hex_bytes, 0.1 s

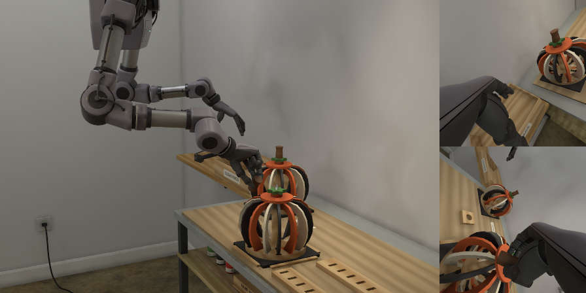R 102 458 1594, 49 86 -11, 47 -16 87, 20, tips 16 29 124, 22 64 125, 5 64 125, -12 43 56, -28 40 51. L 33 438 2269, 0 100 0, -100 0 -3, 96, tips 15 12 123, 26 -105 124, 5 -106 125, -16 -106 122, -40 -102 103. Base. Camera 697, 0 21 98, 100 0 0

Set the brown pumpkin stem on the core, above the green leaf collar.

79184682277B6AB6FAF09800800800800800800800800800800800800800800800800800800800800800000800800800800800800800800800800800800800800800800800800
